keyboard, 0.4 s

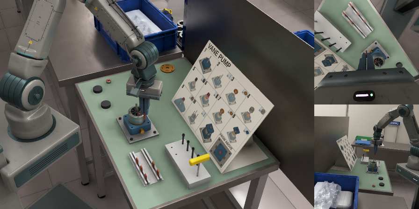R -31 878 996, 0 100 0, -97 0 23, 3. Base. Camera 1047, 1 65 76, 100 -1 0

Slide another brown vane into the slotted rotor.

> a16 f9 w82 e20 x3
